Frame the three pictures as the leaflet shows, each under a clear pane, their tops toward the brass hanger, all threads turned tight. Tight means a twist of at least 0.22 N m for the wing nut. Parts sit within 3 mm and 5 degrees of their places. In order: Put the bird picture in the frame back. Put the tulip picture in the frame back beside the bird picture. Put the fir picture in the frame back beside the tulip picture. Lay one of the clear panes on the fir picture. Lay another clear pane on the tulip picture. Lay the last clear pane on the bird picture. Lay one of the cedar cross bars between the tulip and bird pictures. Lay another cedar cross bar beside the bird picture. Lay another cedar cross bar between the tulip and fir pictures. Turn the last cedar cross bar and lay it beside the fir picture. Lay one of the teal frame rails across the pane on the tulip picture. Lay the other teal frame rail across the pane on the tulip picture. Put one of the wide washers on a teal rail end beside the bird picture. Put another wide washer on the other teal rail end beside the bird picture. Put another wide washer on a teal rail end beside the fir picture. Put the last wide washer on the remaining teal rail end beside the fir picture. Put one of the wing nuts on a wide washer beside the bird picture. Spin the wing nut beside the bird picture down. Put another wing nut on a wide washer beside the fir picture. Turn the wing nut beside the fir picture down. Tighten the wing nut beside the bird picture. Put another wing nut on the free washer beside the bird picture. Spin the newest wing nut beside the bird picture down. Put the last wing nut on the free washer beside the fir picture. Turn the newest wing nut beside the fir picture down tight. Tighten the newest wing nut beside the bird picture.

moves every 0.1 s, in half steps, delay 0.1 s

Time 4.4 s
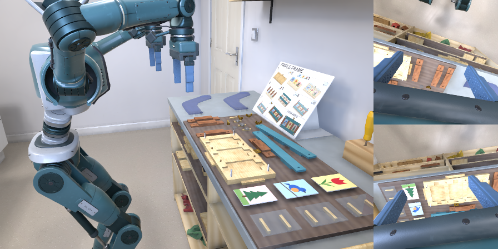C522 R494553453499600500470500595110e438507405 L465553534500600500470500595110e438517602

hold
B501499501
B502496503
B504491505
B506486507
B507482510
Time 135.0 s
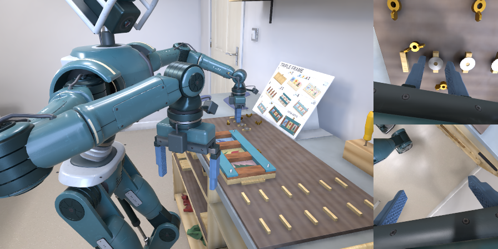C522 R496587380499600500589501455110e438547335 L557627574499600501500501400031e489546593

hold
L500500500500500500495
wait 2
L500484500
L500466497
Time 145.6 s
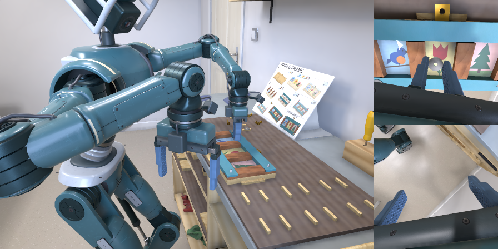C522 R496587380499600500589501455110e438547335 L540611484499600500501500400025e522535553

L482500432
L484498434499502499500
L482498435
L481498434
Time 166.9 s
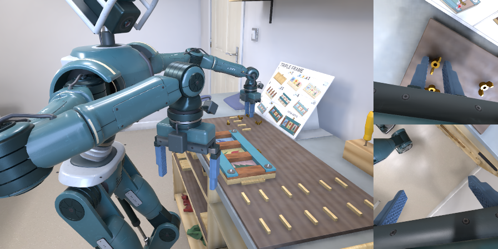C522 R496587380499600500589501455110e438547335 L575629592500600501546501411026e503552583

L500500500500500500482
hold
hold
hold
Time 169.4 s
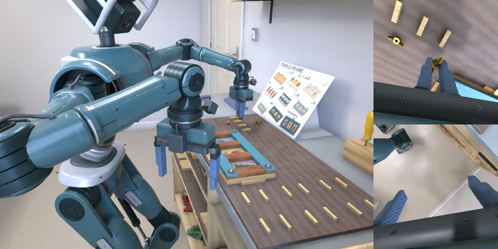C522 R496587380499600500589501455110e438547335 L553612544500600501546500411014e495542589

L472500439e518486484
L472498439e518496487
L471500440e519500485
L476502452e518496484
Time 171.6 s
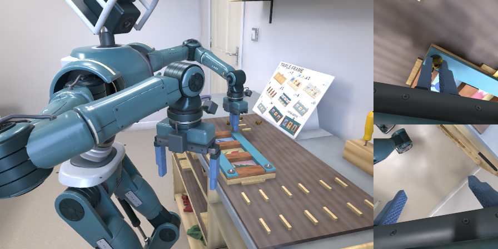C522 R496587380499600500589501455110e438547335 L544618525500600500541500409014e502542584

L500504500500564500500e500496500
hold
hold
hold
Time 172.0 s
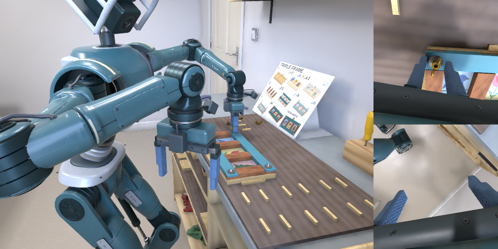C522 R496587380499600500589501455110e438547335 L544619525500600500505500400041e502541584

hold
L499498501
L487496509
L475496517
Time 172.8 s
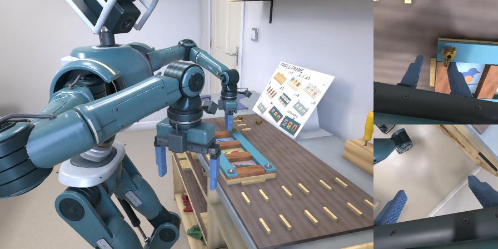C522 R496587380499600500589501455110e438547335 L539618531501600500506500400045e495542589

L505502530
L517502525
L537500515
L551500506
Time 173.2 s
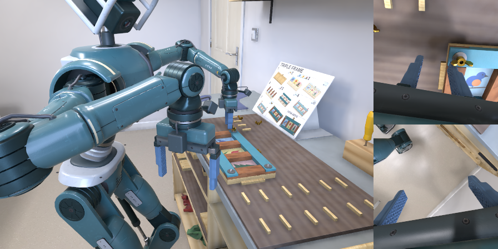C522 R496587380499600500589501455110e438547335 L542618536500600500505500400045e494543590

L546498494
L531498483
L513500472
L505500466
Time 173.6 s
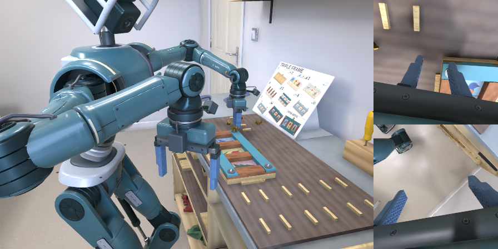C522 R496587380499600500589501455110e438547335 L549618533500600501505501400044e499543586

L495500467
L483500472e504494496
L464500484e491494508
L451500493e481500517
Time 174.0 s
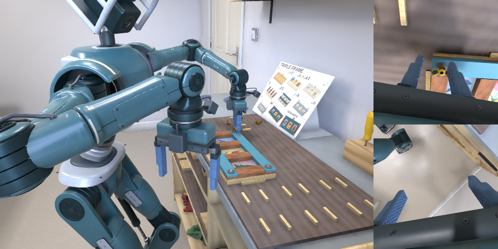C522 R496587380499600500589501455110e438547335 L546618528501600500506500400044e501542585

L460502498e484502515
Le493500507
hold
hold
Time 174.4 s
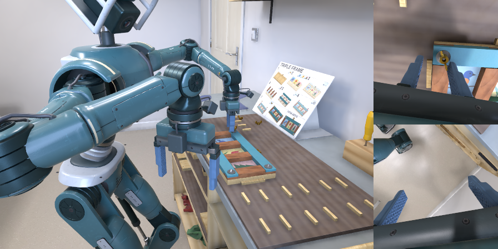C522 R496587380499600500589501455110e438547335 L541618528501600500506500400045e499542587

L491500508
L483500517
L486500526
L495500534
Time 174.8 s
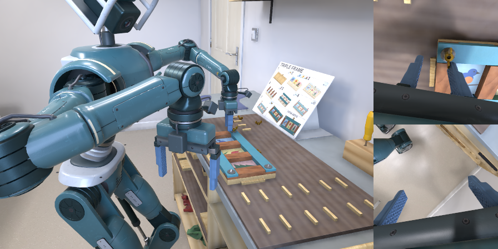C522 R496587380499600500589501455110e438547335 L539618531501600500505500400045e495542589

L507500532
L518500527
L537500515
L551500506
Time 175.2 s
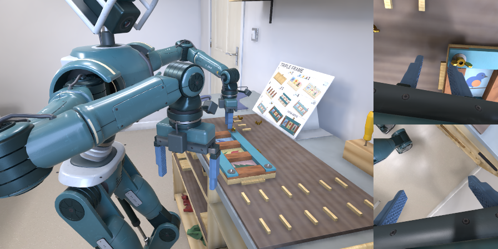C522 R496587380499600500589501455110e438547335 L542618536500600500505500400045e494543590

L546500494
L531500483
L513500472e525490477
L505500466
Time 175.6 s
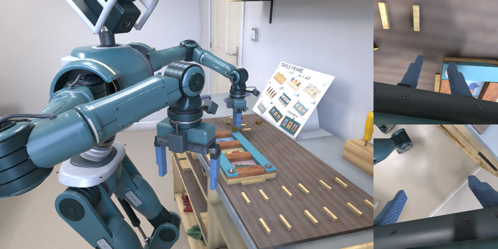C522 R496587380499600500589501455110e438547335 L549619533500600501505501400044e500542586

L495500467
L483500472
L464500484
L449500494
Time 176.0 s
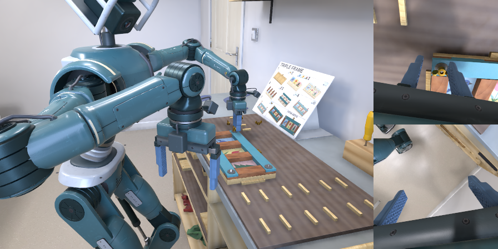C522 R496587380499600500589501455110e438547335 L546619528501600501506501400044e501541585

L453502504
L468502515
L486500526
L495502534
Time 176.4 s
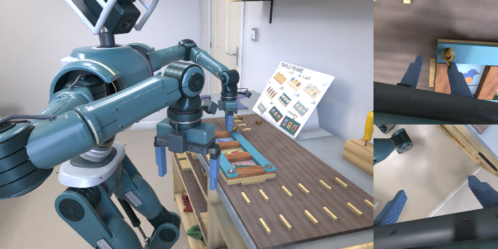C522 R496587380499600500589501455110e438547335 L539619531501600500505500400045e495542589

L505502533
L517500528
L539500516
L551500506
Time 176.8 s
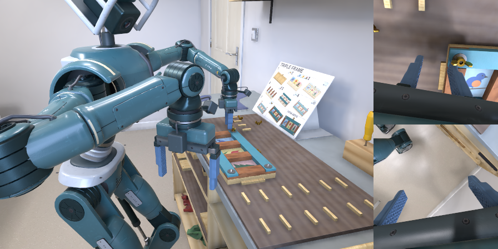C522 R496587380499600500589501455110e438547335 L542619536500600500505500400045e494543590

L546500494
L531498483
L513498472
L505500466e522490480
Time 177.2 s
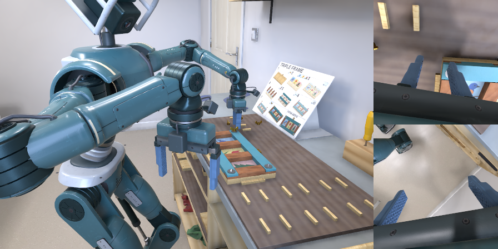C522 R496587380499600500589501455110e438547335 L549619533500600501505501400044e500543586

L495500467
L484500474
L464500484
L448500493
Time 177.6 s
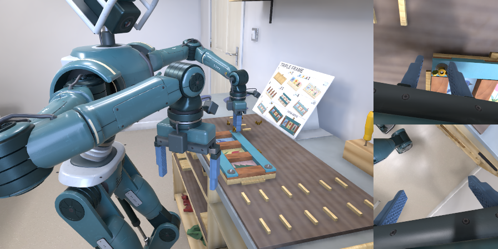C522 R496587380499600500589501455110e438547335 L546619528501600501506501400044e501541585

L452502506
L469500517
L486500526
L497502532
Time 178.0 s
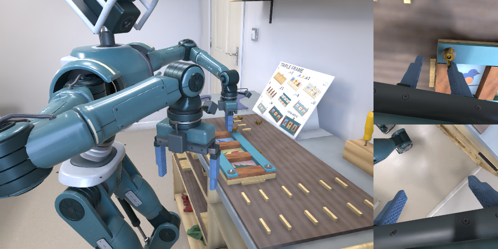C522 R496587380499600500589501455110e438547335 L539619531501600500505500400045e495542589

L505502533
L517502528
L536500516
L549498504
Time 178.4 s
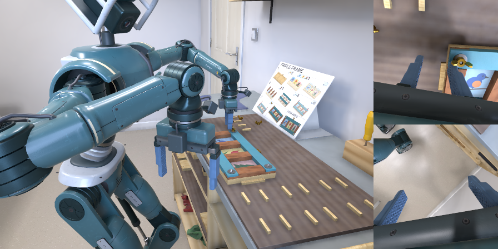C522 R496587380499600500589501455110e438547335 L542619536500600500505500400045e494543590

L546498494
L533500483
L514500474e525490477
L503500468
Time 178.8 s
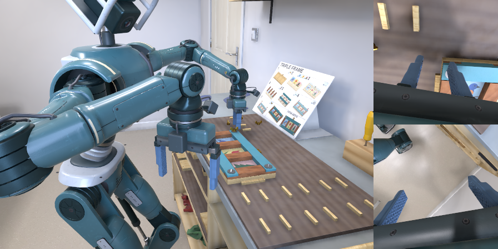C522 R496587380499600500589501455110e438547335 L549619533500600501505501400044e500542586

L495500467
L485500471
L475500484
L472500490
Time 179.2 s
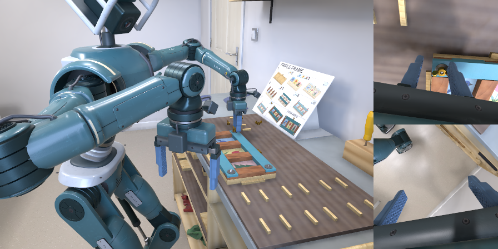C522 R496587380499600500589501455110e438547335 L547619528501600501506501400044e501541584

L481502488
L490502482
L498502486
hold
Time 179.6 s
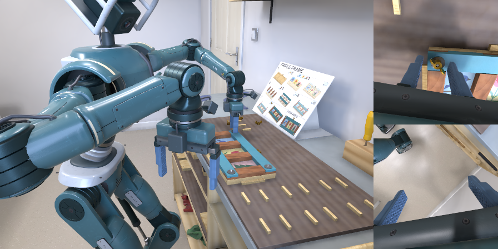C522 R496587380499600500589501455110e438547335 L544619525501600500505500400045e502541584

hold
hold
L500484500
L501468501
L509466510500498500500
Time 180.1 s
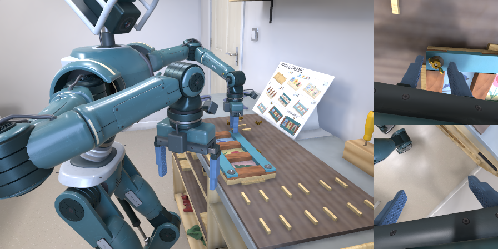C522 R496587380499600500589501455110e438547335 L544617525501600500506500400045e501540584

L521472524500494500482
L539484543499486501500
L556496563499480501500
L567500572500478500500
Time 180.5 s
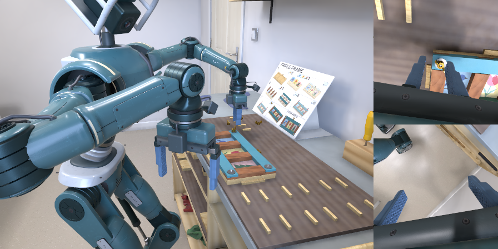C522 R496587380499600500589501455110e438547335 L551612532500600500513500401027e499540586

L571500576501476499500e506498495
L572498578500476500500
L572498578500476500500
L569500577503476500500
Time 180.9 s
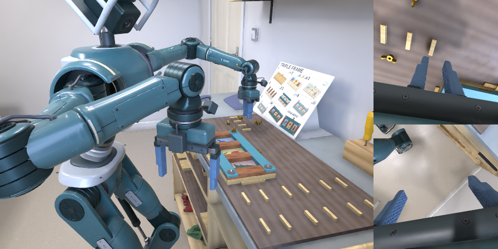C522 R496587380499600500589501455110e438547335 L566612549499600499531500405027e502541584

L565502573503478500500
L555510558501482499500
L539524540501486499500
L521532521
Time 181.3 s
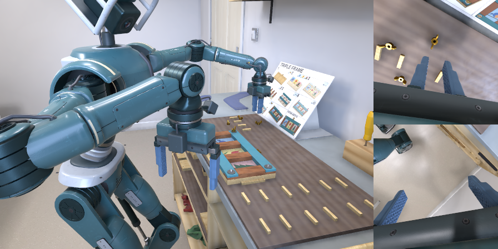C522 R496587380499600500589501455110e438547335 L579614564499600500545501411027e508544578

L508534506
L500522500
hold
hold
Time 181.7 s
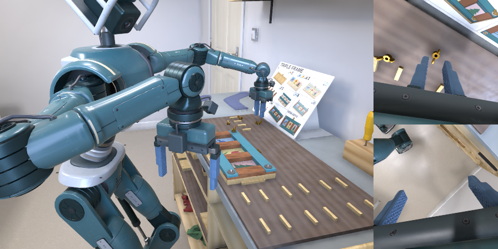C522 R496587380499600500589501455110e438547335 L580620565499600500547501412027e509546577

hold
L500512500
L501526501
L501534501
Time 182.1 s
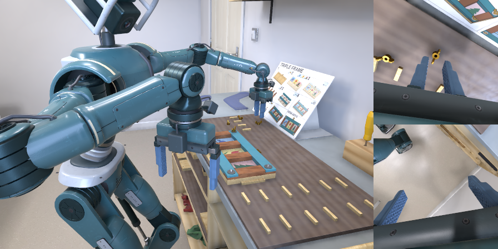C522 R496587380499600500589501455110e438547335 L580622565499600501547501412027e509547577

L500536500
L499528499499502499500
L500520500
L500510500500500500500
